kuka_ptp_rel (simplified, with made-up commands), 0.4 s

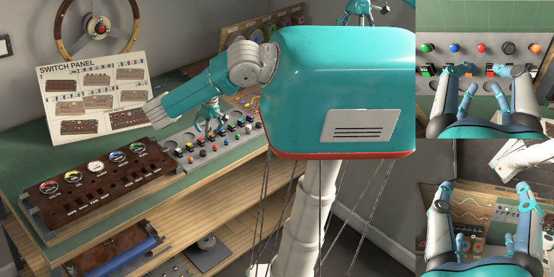R joints 80 47 -46 111 99 -113 -8, 387 -160 474, 0 0 -100, 0 100 0, 126, tips 0 -73 123, 72 0 123, 0 72 123, -72 0 123. L joints 14 48 -37 108 46 -87 32, 342 323 91, 0 0 -100, -99 17 0, 42, tips 0 28 123, 27 0 123, 0 -27 123, -27 0 124. Torso joints 680. Base. Camera -996 509 1111, 78 -11 -62, -9 -99 6

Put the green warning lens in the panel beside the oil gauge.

L: PTP_REL {A1 7.87, A2 -12.79, A3 -6.04, A4 -7.18, A5 -5.63, A6 -3.76, A7 5.66}
L: GRIP(42.3)
